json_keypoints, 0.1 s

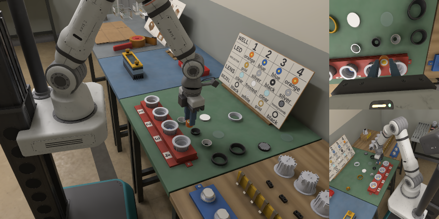R 479 -131 106, 1 1 -100, 19 -98 0, 28. Base. Camera 208 -900 727, 18 80 -58, 98 -22 1
{"arm": {"points": [477.6, -132.1, 226.4, 474.1, -107.6, 106.5, 483.3, -155.2, 106.3]}, "base": [0.0, 0.0, 0.000]}

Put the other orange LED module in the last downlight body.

{"arm": {"points": [446.3, -172.4, 222.0, 442.6, -151.2, 101.9, 450.9, -194.0, 102.0]}}
